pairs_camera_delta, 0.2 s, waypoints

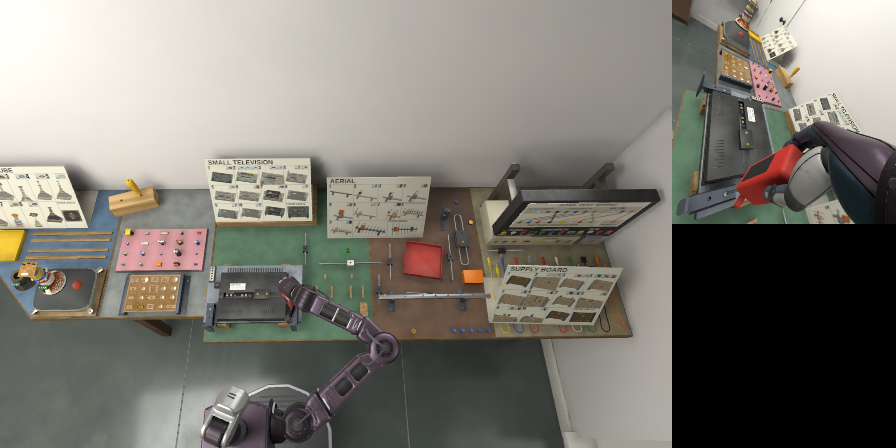R -162 243 1451, 2 40 92, -72 -63 29, 36, tips 12 15 104, 17 63 105, 3 63 105, -11 64 102, -24 59 92. Base. Camera 2472, 1 -43 -90

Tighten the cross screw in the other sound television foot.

position x=-1 y=+2 z=+4 rotation rx=+0.0 ry=+0.1 rz=+0.0 grip=-15 thumb thumb_x=+2 thumb_y=+35 thumb_z=-13 index index_x=+0 index_y=-20 index_z=-6 middle middle_x=+0 middle_y=-12 middle_z=-4 ring ring_x=+0 ring_y=-5 ring_z=-1 little little_x=+0 little_y=+0 little_z=+0 | base forward=+0 left=+0 turn_left=+0.0
